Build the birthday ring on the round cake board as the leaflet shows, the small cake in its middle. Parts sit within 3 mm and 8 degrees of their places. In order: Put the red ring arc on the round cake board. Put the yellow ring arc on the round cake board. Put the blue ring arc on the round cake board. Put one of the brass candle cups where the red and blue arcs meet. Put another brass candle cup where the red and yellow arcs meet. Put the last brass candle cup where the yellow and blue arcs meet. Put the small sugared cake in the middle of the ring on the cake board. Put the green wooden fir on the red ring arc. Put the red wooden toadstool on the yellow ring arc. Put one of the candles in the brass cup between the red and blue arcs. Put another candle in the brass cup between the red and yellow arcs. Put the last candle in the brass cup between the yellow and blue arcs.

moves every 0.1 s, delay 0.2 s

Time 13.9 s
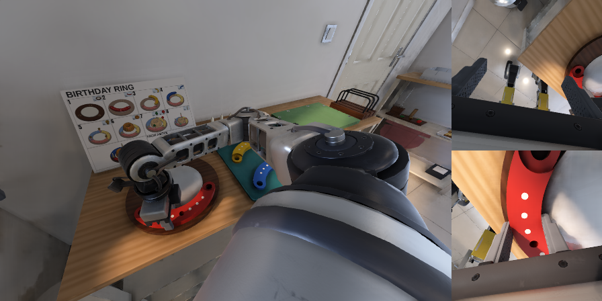C540 R464603298500600500482500598042e519557343 L402554270500600500558500581110e397514200 E446540

R500500500
hold
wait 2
R502489503500503500500
R506479508500507500500
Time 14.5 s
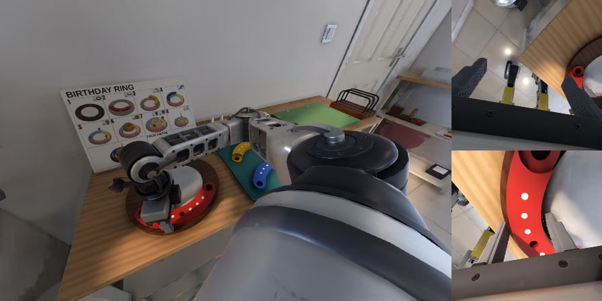C540 R464603298500600500482500598054e519557343 L402554270500600500558500581110e397514200 E446540

R514478519500517500500
R522484530500527500500
R526489535500533500500
R527492535500533500500
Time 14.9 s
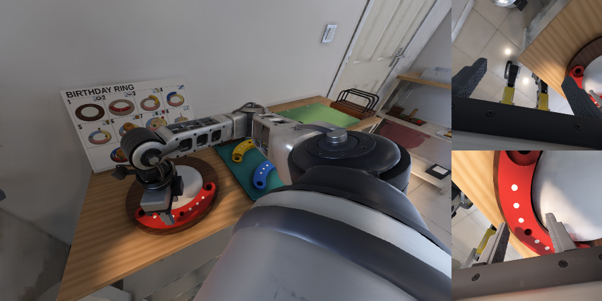C540 R468596303500600500500500600054e528552346 L402554270500600500558500581110e397514200 E446540

R526494536500533500500
R526496536500533500500
R526497536500533500500
R526497535500533500500
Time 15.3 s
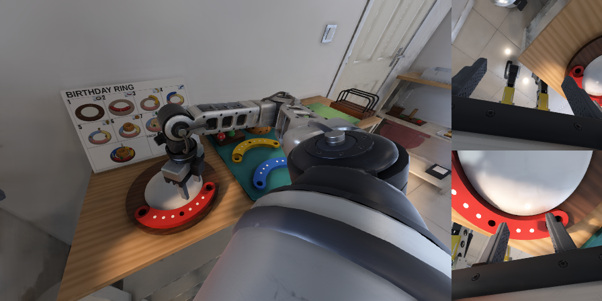C540 R479592319500600500548500588054e548545345 L402554270500600500558500581110e397514200 E446540

R526497536500533500500
R526497536500532500500
R526497536500532500500
R527497535500533499500
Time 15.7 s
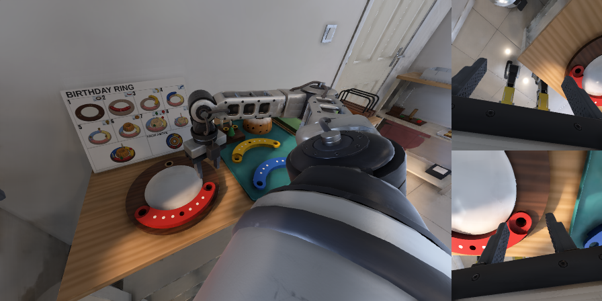C540 R492591336499600500587501549054e564537341 L402554270500600500558500581110e397514200 E446540

R527497535500533499500
R526497535500533500500
R526497536500533500500
R526497536501533500500
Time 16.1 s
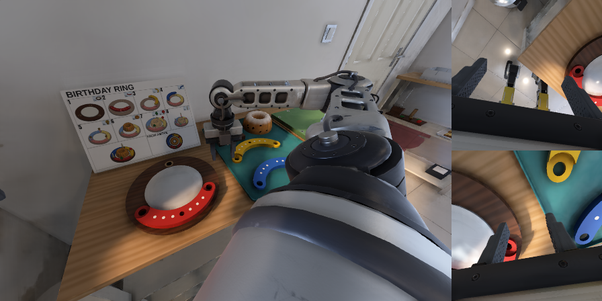C540 R502590350500600499600500508054e574531335 L402554270500600500558500581110e397514200 E446540

R526497536501532500500
R526497535500532500500
R526498535500533500500
R526499535500533499500
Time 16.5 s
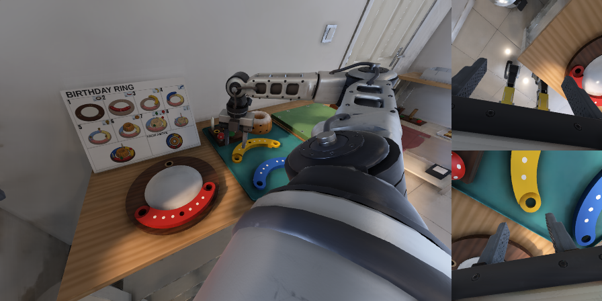C540 R515588367499600500589500454054e578527332 L402554270500600500558500581110e397514200 E446540

R526501535500532499500
R524502533501530500500
R519505526501523500500
R513507517501515500500
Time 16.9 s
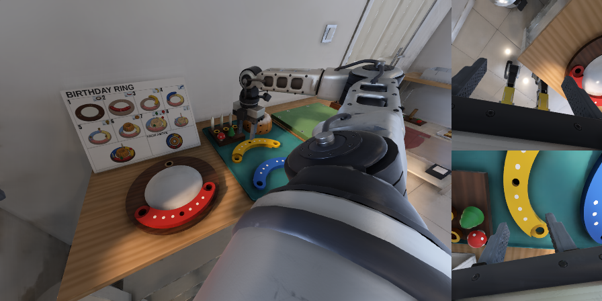C540 R524588380500600499562499422054e578527332 L402554270500600500558500581110e397514200 E446540

R506506508500508499500
hold
hold
hold
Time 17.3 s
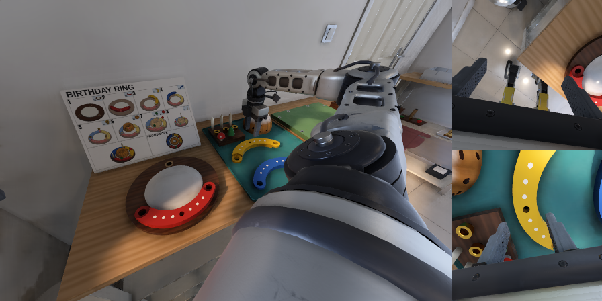C540 R529591386500600499545499411054e577528333 L402554270500600500558500581110e397514200 E446540

R500511500
R500522500
R500530500
R500531500
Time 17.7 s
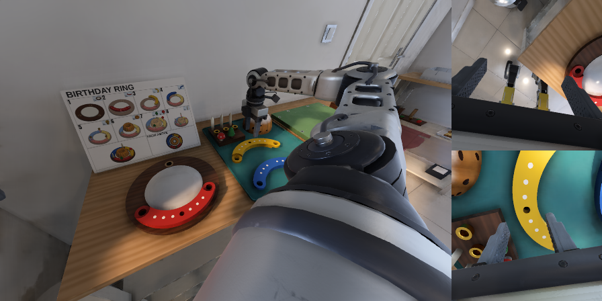C540 R529594386500600500545500411054e576529334 L402554270500600500558500581110e397514200 E446540

R500525500
R500517500
R500508500
hold
